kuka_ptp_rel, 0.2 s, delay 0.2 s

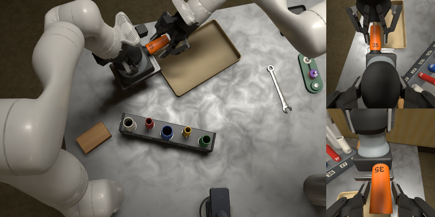R joints 29 61 7 62 -59 75 -64, 508 159 125, -38 67 -63, 89 46 -5, 49. L joints -5 14 -7 114 -16 46 71, 442 252 202, 12 -24 -96, -88 -47 1, 64. Camera 106 165 1092, 21 -1 -98, -3 -100 0

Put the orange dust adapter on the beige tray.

R: PTP_REL {A1 0.00, A2 -0.35, A3 -0.07, A4 0.59, A5 -0.12, A6 -0.50, A7 0.65}
R: GRIP(48.9)
L: GRIP(53.9)
